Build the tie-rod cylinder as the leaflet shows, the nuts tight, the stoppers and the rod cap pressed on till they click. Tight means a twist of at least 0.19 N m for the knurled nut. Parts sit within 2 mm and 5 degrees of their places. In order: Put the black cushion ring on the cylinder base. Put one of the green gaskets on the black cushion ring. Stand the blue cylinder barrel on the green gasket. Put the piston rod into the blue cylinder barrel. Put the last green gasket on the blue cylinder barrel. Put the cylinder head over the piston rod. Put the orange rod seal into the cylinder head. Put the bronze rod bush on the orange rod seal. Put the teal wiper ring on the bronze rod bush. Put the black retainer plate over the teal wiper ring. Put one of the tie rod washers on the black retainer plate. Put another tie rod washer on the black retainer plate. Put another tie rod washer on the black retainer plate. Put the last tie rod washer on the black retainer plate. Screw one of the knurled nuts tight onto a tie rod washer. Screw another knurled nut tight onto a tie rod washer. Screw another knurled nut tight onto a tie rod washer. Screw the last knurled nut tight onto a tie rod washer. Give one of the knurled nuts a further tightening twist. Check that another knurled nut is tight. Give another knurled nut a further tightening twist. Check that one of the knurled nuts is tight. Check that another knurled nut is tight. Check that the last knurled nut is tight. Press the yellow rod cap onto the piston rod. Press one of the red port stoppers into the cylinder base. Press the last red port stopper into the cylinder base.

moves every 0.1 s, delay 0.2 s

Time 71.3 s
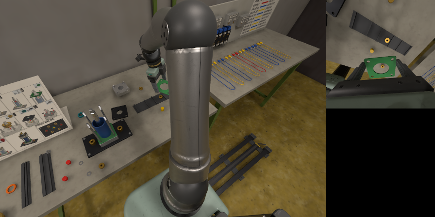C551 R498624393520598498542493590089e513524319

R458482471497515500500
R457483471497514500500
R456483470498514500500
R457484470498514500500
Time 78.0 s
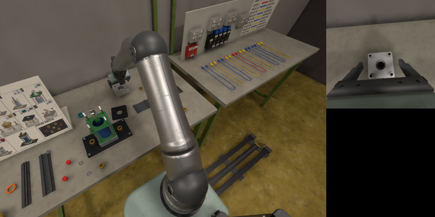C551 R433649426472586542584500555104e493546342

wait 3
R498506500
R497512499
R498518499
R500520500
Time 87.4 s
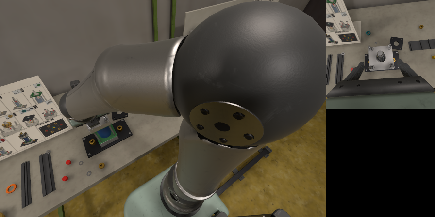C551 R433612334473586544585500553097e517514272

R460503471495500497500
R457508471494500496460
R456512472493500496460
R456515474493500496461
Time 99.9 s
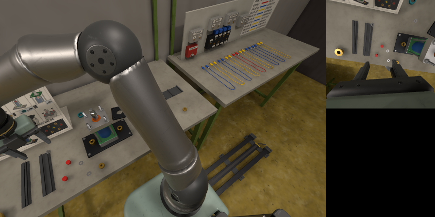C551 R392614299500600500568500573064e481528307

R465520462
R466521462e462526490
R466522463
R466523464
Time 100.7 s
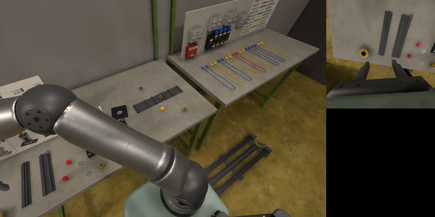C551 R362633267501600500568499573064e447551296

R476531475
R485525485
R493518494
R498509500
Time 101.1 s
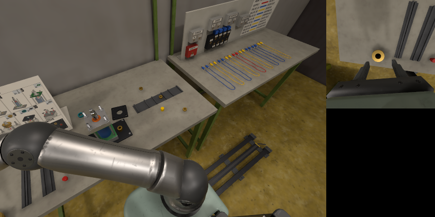C551 R351647254501600501568499573064e435567284

R499503500
hold
hold
hold
hold
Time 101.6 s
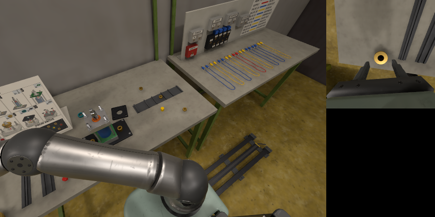C551 R349650253500600500568500573064e433571283

hold
R500505501
R500512501
R499518502e496510504
R499520501
R499516501
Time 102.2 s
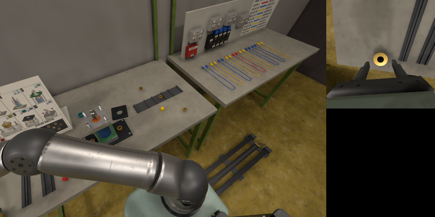C551 R349654254500600500568500573064e432571283

R500510500
R500506500
R500503501
R500501500
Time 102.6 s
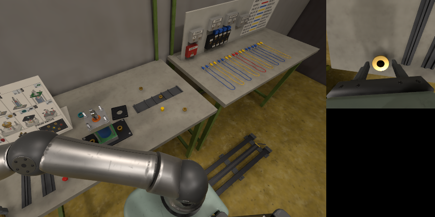C551 R349660254500600500568500573064e431575284

hold
R500500500500500500460
R500500500500500500460
R500500500500500500460
R500500500500500500490
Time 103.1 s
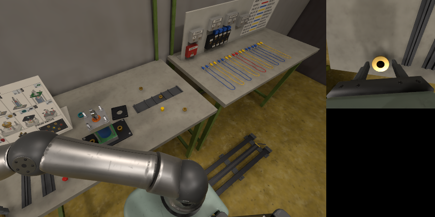C551 R349660254500600500568500573056e431575284

R500498500500500500490
R500494500500500500490
R500486500
R500478500
R500477500
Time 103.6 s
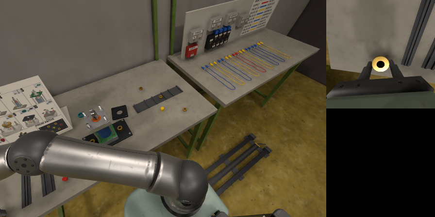C551 R349660254500600500568500573049e431575284

R500482500
R500489500
R500495500
hold
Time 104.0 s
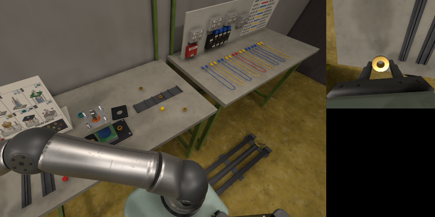C551 R349651254500600500568500573049e432571284

hold
hold
R501493501
R504486504
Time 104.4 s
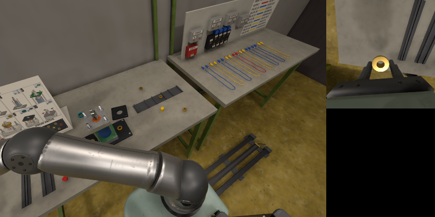C551 R349650254500600500568500573049e433571283

R511476512
R518469520500501500500
R525466526500503500500e524466525
R529468530500503499500e528466527
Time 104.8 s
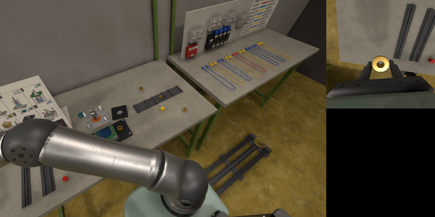C551 R353642258500600500568500573049e435566286

R531471534500503499500
R532473534500503499500
R533474535500504500500
R533475536500504500500
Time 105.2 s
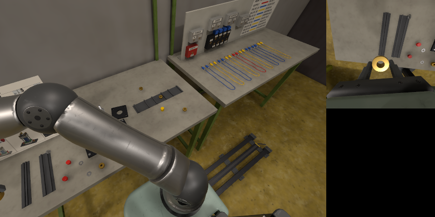C551 R365629271500600500572500570049e447550296

R534476536500503499500
R534478536500503499500
R534478536500504500500e538478510
R534479536500504500500
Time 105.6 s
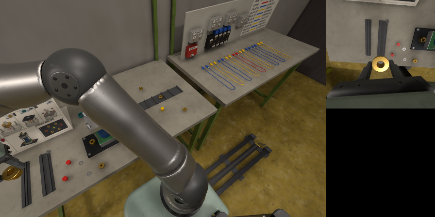C551 R380619287500600500575500566049e464537303

R534480537500503499500
R534481537500503499500
R534481537500503499500
R535482538500504500500
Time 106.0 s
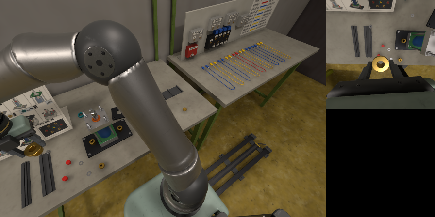C551 R395610302500600500579500562049e481527305

R535483537500504500500
R535484538500503500500
R535486538500503499500
R535488538500504499500
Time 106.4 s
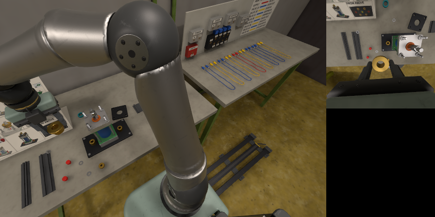C551 R411602319499600500582500557049e495521302

R533491536500503500500
R531496533
R521502523
R511506512
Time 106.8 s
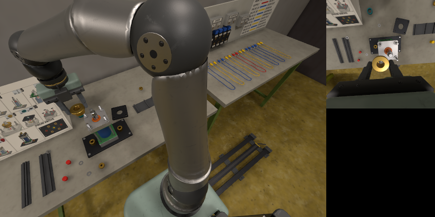C551 R426598335499600500584500554049e505517297

R504505504
R501501501500501500500
hold
hold
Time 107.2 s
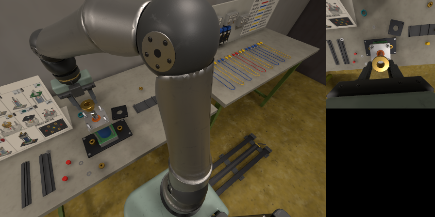C551 R430600340500600500584500554049e507517296

hold
hold
hold
R499499499
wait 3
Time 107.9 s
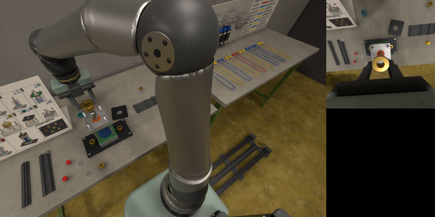C551 R430600340500600500585500553049e506517296

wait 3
R501501501
R501504501
R501509501e501501506
R500513500
R500513500
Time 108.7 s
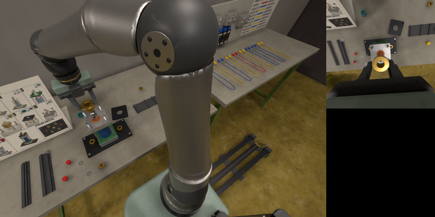C551 R430600340500600500585500553049e506517297

R500511499
R500511500
R500513500
R500519500
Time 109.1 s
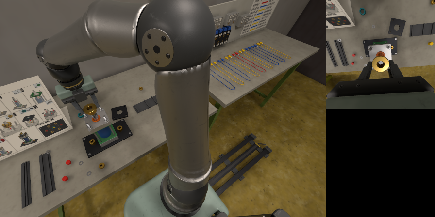C551 R430606340500600500585500553049e506518299

R500522500
R500519500
R500513500
R501511500
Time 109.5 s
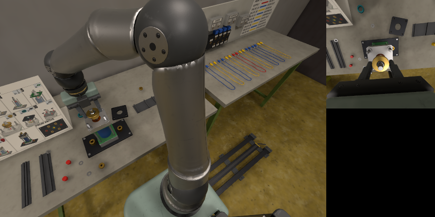C551 R430614340500600500585500553049e505519303

R500510500
R501509500
R501507500
R501505500
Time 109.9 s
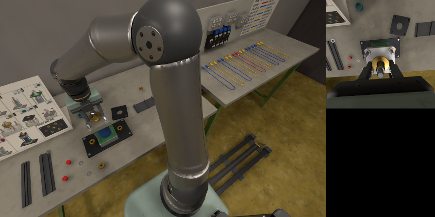C551 R430620340500600500585500553049e503520305

R501504500
hold
hold
R501502500500500500515
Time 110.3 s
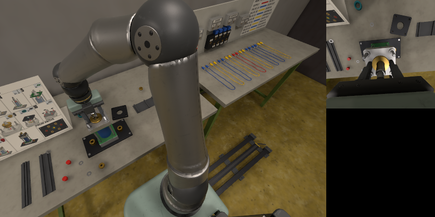C551 R430622340500600500585500553049e503520306

R501502500500500500508
R500501500
hold
hold
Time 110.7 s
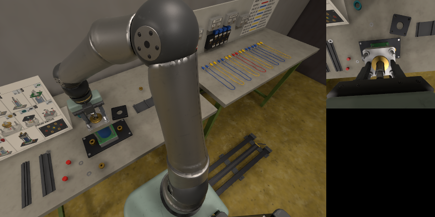C551 R430622340500600500585500553057e503520306

hold
R500495500
R499486501500499500500
R496473502500496500500
R491466506500493500500
R482470513500489500500
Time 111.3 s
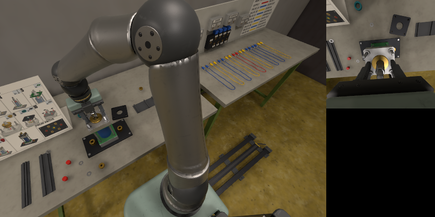C551 R430620340500600500584500554057e503520305

R472482521500485500491
R464499526500482500500e479521541
R461512527500480500500
R462522528500480500500
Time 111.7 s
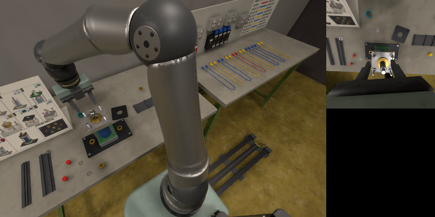C551 R423608346500600500575500566049e501522309

R464528526500480500500
R466532525501480500500
R468534524501480500500
R469536522500480501500
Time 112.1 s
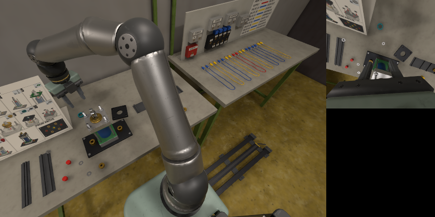C551 R407616358500600499551500586048e489535327

R471538521500481501500
R473541519501481500500
R475542517501481500500
R479542515501483501500
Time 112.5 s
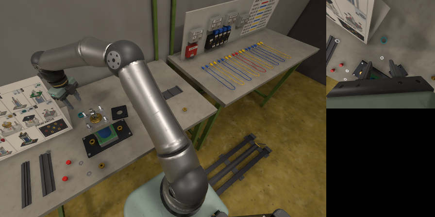C551 R393631368500600499524501597048e476552338

R484539512501487501500e485534510
R491529506501492501500
R496518503
R499508501
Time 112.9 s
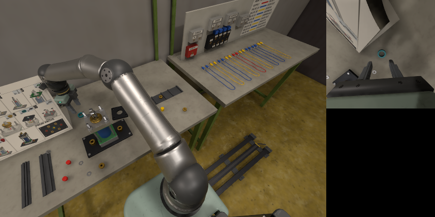C551 R384649374500600500499500600048e466568343

R500503500500500500500
R500500500
hold
hold
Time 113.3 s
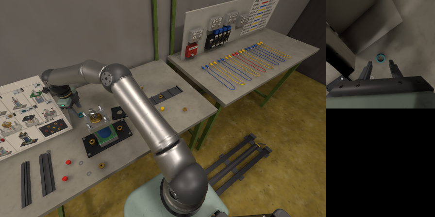C551 R383654375500600500496500600048e465571344

hold
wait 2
R500506500
R500513500
R500519500
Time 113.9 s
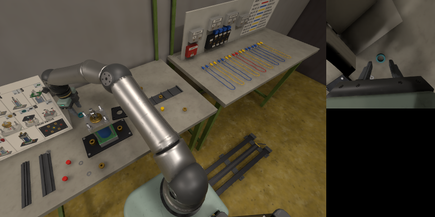C551 R383654375500600500496500600048e465571344

R500520500
R500516500
R499510500
R500505500
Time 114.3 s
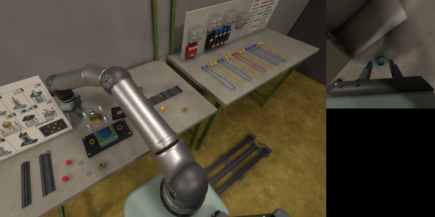C551 R383662375500600500496500600048e464575345

R500503500
R500502501
R500502500500500500460
R500501500500500500460
